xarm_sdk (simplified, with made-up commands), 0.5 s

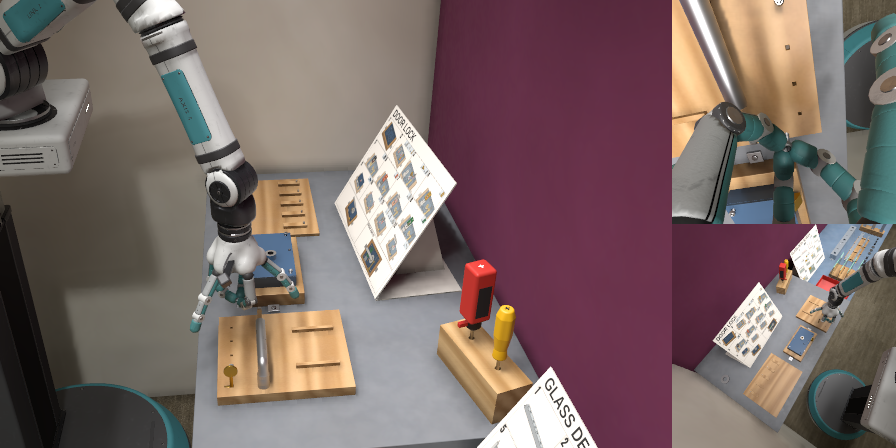R 458 -277 907, 0 -1 -100, -38 93 -1, 5, tips 0 -10 133, 100 -33 139, 8 9 134, -5 7 133, -100 -32 139. Base. Camera 452 -1350 1713, 15 85 -51, 99 -16 2
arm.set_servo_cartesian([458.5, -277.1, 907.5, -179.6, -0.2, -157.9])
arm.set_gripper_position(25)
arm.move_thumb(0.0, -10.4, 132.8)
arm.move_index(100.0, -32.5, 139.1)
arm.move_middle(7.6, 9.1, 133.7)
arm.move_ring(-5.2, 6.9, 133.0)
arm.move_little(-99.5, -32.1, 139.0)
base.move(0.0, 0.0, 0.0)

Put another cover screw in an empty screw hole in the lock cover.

arm.set_servo_cartesian([485.7, -173.3, 905.9, -179.9, -0.1, -157.8])
arm.set_gripper_position(0)
arm.move_thumb(0.0, -6.4, 130.9)
arm.move_index(97.3, -31.8, 140.9)
arm.move_middle(6.0, 5.4, 130.4)
arm.move_ring(-3.8, 5.1, 131.3)
arm.move_little(-96.6, -31.1, 140.8)
base.move(-0.1, 0.1, 0.0)
